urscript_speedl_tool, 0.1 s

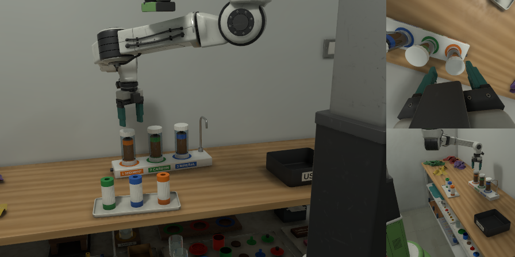R -245 397 1458, 0 100 0, -70 0 -72, 72. Base. Camera 613, 0 28 96, 100 2 0

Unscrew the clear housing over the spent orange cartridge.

speedl(in_tool([-0.040, 0.036, 0.015, 0.07, -0.04, 0.39]), a=5)
rq_move(60)
set_base([0.000, 0.000, 0.00])
